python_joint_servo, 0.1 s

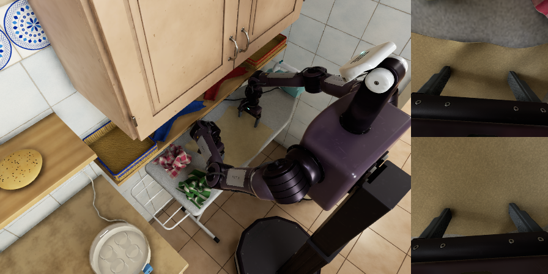R joints 63 17 -93 35 -62 -1 9, 576 -197 893, -1 8 -100, 99 14 0, 100. L joints 40 11 -45 49 -67 -49 14, 531 89 893, 1 -9 -100, 99 14 0, 100. Torso joints 941. Base. Camera -73 606 2140, 46 -36 -81, -63 -78 -2
right.servo_j([1.106, 0.289, -1.625, 0.608, -1.082, -0.022, 0.163])
right.gripper.move(0.100)
left.servo_j([0.705, 0.192, -0.777, 0.864, -1.168, -0.848, 0.236])
left.gripper.move(0.100)
torso.move(0.941)
base.move(0.000, 0.000, 0.000)

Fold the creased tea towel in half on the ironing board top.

right.servo_j([1.102, 0.279, -1.627, 0.582, -1.079, -0.006, 0.150])
right.gripper.move(0.097)
left.servo_j([0.703, 0.190, -0.780, 0.858, -1.161, -0.846, 0.231])
left.gripper.move(0.097)
